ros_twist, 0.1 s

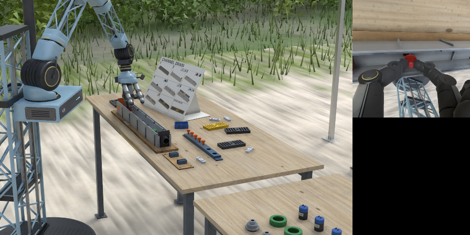R 351 462 85, 13 -21 -97, 51 -83 24, 7, tips 0 -17 175, 30 126 155, 0 13 177, -30 125 157. Base. Camera 1033 -2410 925, -14 94 -30, 99 15 0

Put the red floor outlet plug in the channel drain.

twist: {linear: {x: -0.004, y: 0.009, z: -0.015}, angular: {x: 0.00, y: 0.00, z: 0.00}}
gripper: {position: 0.000}
thumb: {thumb_x: 0.000, thumb_y: 0.000, thumb_z: 0.000}
index: {index_x: 0.000, index_y: 0.000, index_z: 0.000}
middle: {middle_x: 0.000, middle_y: 0.000, middle_z: 0.000}
ring: {ring_x: 0.000, ring_y: 0.000, ring_z: 0.000}
cmd_vel: {linear: {x: 0.000, y: 0.000}, angular: {z: 0.00}}
